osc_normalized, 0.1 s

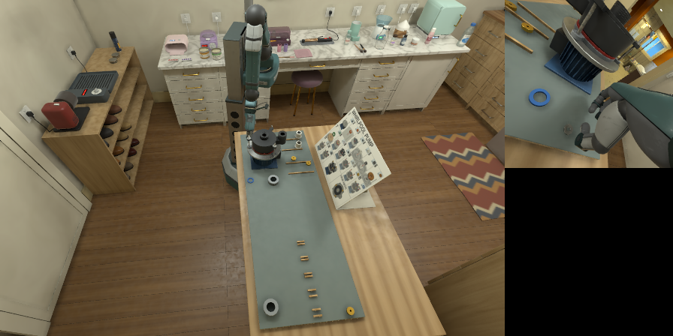R 85 -438 917, 0 1 -100, 2 -100 -1, 13, tips 17 27 106, 18 66 107, 7 43 74. Base. Camera 317 -1447 1921, -14 61 -78, 98 21 0

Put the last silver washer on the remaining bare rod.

[0.018, 0.033, -0.031, 0.000, 0.000, 0.014, 0.72, 0.000, 0.000, 0.000, 0.000, 0.000, 0.000, 0.000, 0.000, 0.000, 0.000, 0.000, 0.000]
